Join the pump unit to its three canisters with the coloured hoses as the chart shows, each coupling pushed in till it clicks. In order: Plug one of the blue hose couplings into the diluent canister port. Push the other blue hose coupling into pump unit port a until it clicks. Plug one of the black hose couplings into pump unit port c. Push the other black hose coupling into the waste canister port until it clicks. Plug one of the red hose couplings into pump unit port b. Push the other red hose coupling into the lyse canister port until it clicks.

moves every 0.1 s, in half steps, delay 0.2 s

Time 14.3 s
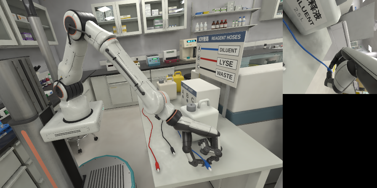C522 R548600324513583445599493512001t524550655i526581657m509564590r486560581l469559573e443478390

R485428439504508487500t501509496i501491496m500500499r500501498
R482418440507510483500t501508496i501492496
R477410443511512478500t501507497i501494497
R473406450512514472500
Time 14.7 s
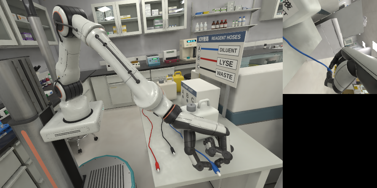C522 R546586313518583448598483506001t524550655i526581657m509564589r486561579l469560572e435473388

R469412464513516470500i501493497
R469418478513518470500t502509496i502491496
R469424493515520471500t502511495i502490495
R469432505515520471500t502512495i502489494
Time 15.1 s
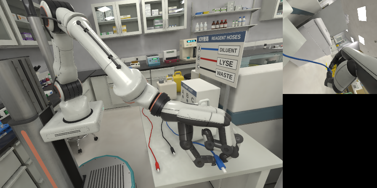C522 R540567304530583453592462493001t524550655i526581657m509564589r486561579l469560572e425468390

R470440516516520474500t502514494i502487493
R472446525518520474500t502515493i503486492
R475450534518520474500
R477456541520520477500
